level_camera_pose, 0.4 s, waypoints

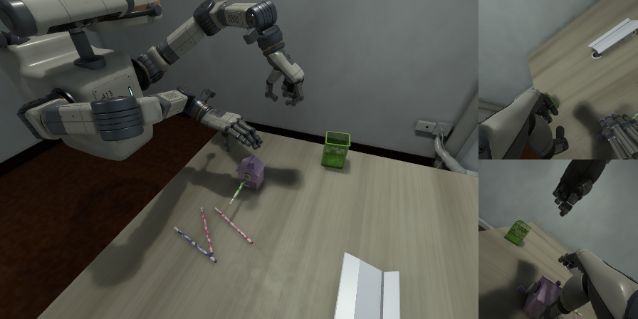R -14 422 577, 40 88 -24, 79 -47 -39, 96, tips 15 -12 123, 21 106 124, 4 106 125, -13 107 122, -28 104 102. L 99 311 613, -18 98 0, -89 -16 42, 12, tips 17 -28 106, 18 -66 108, 6 -43 75, -10 -40 66, -21 -39 60. Camera 547, -4 64 77, 100 6 0
R496605394540588476579453461096t500500500i500500500m500500500r500500500l500500500 L525578403482598500411484542012t500500500i500500500m500500500r500500500l500500500

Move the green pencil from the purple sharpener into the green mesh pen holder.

R505624391543588478579452463096 Ll500499499
